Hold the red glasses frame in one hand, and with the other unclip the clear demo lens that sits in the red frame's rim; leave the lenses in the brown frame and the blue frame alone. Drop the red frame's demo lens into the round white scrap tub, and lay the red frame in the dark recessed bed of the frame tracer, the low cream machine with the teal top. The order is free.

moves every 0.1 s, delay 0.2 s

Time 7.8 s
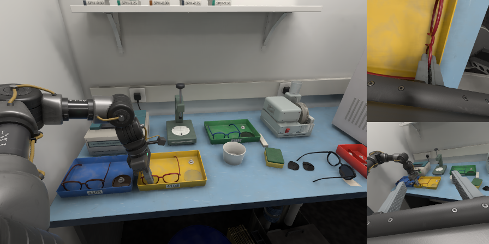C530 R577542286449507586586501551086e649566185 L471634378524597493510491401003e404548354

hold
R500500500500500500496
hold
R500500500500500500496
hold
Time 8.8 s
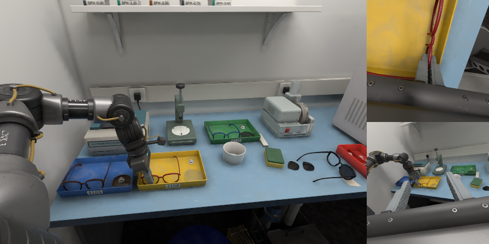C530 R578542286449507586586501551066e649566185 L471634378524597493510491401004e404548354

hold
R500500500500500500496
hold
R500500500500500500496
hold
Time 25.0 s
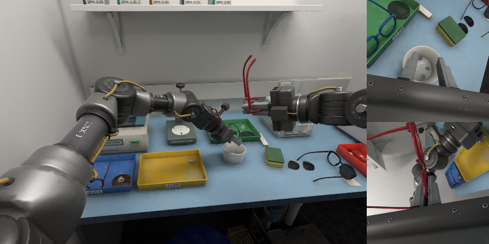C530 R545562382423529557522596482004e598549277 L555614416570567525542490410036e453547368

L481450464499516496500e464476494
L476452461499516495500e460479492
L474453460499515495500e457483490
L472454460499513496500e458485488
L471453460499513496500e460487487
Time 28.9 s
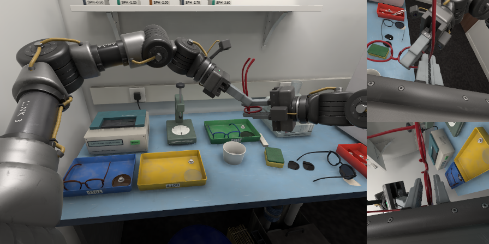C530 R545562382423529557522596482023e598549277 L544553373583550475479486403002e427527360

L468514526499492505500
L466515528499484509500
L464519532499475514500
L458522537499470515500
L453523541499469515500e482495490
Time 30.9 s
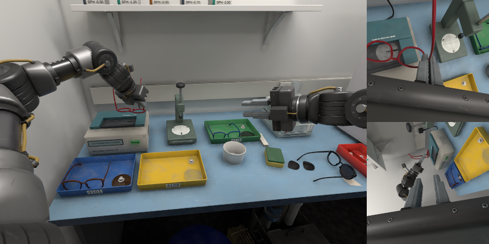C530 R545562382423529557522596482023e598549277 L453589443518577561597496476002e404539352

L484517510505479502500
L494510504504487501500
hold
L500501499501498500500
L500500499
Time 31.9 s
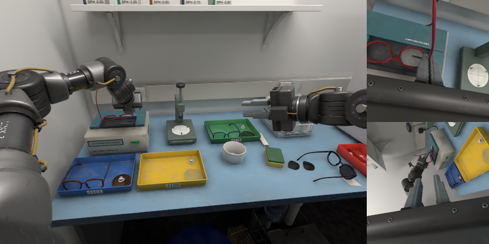C530 R545562382423529557522596482023e598549277 L442597449492572569599499512002e408541355

hold
L501499500
hold
hold
L499507501500502503500
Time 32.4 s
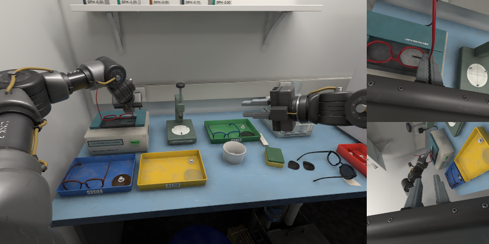C530 R545562382423529557522596482023e598549277 L443597449492572569599499512002e408541355

L499515503500503506500
L499521503500503506500
L500520502
L500516500
L500511499
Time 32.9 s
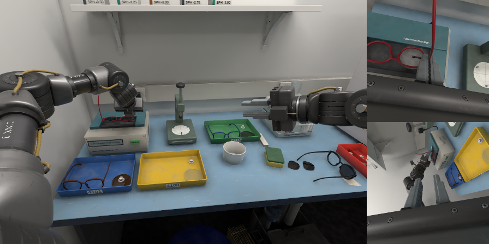C530 R545562382423529557522596481023e598549277 L442604450490572569599506509002e410543356

hold
L500502499
hold
hold
hold
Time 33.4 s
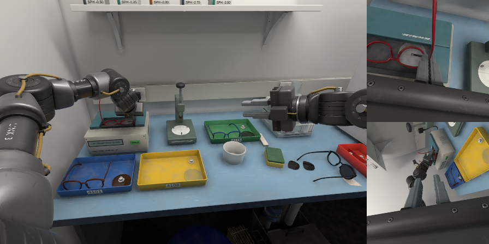C530 R545562382423529557522596482023e598549277 L442607450490572569599506509002e410544357

hold
L499500499
hold
hold
hold
L500500500499500500522
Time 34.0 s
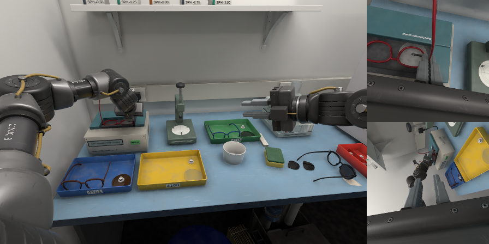C530 R545562382423529557522596482023e598549277 L442607450490572569599505509002e409544356

hold
hold
hold
L500498497
L502491486
L503482472
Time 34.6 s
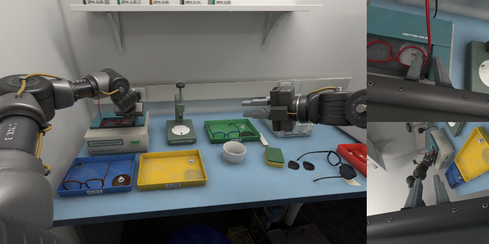C530 R545562382423529557522596482023e598549277 L442607450490572568599506508024e409544356

L505475459
L505473455
L505476461
L503482471e491494493
L502491484e497494497
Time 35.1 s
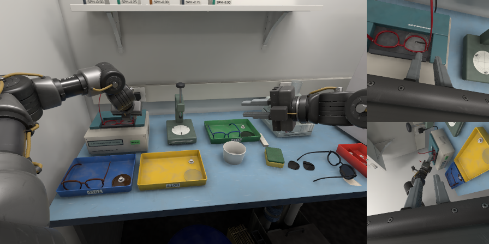C530 R545562382423529557522596482023e598549277 L444598435490572569600505508024e401543351

hold
hold
hold
hold
hold
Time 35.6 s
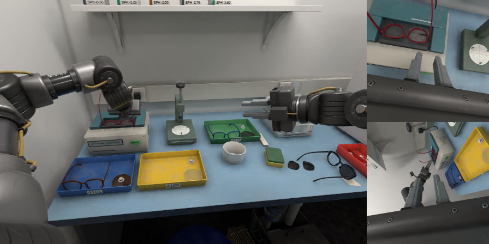C530 R545562382423529557522596482023e598549277 L445594429490572568599505508024e400541350

hold
hold
hold
hold
hold
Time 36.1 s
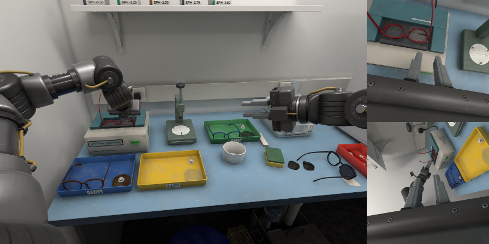C530 R545562382423529557522596482023e598549277 L445594429490572568599506508024e400541350

hold
hold
hold
hold
hold
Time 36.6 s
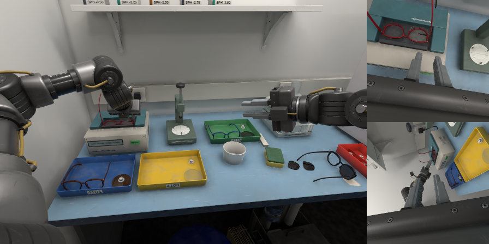C530 R545562382423529557522596482023e598549277 L445594429490572568599506508024e400541350

done
